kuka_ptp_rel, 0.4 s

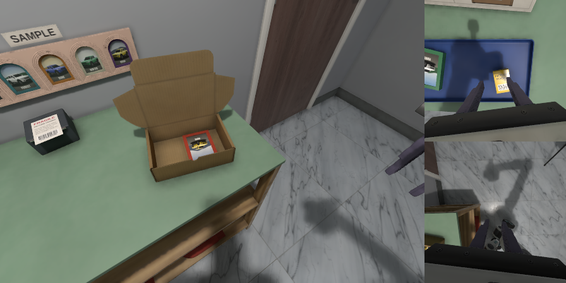R joints 73 86 -54 129 -79 106 -66, 307 -368 967, 0 -2 -100, -94 -34 1, 36. L joints 81 126 -100 105 90 -71 21, 149 628 811, 1 1 -100, 67 -74 0, 65. Torso joints 316. Base. Head -2 50. Camera 147 -3 1281, 64 -2 -77, -4 -100 0

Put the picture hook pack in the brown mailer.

R: PTP_REL {A1 0.01, A2 0.06, A3 0.01, A4 0.04, A5 0.02, A6 -0.03, A7 -0.01}
L: PTP_REL {A1 -0.62, A2 -1.33, A3 -1.61, A4 2.17, A5 -0.97, A6 1.46, A7 4.65}
